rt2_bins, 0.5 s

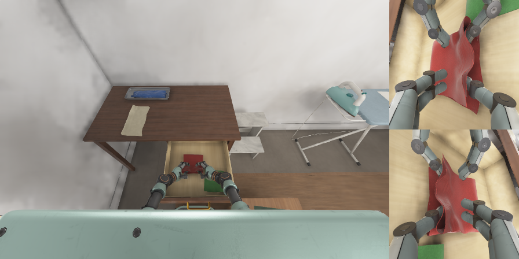R 420 -30 713, 51 62 -60, 75 1 66, 22, tips 0 -20 146, 12 19 147, -12 19 147. L 420 51 713, 57 -50 -65, -76 -1 -65, 23, tips 0 21 145, 12 -19 146, -12 -19 147. Base. Head 0 55. Camera 124 -6 1600, 57 0 -82, 0 -100 0

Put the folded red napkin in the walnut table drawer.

0 118 128 136 128 128 128 178 128 126 128 128 129 128 128 129 128 118 127 136 128 128 128 178 128 128 128 128 127 128 128 127 128 128 128 128 128 128
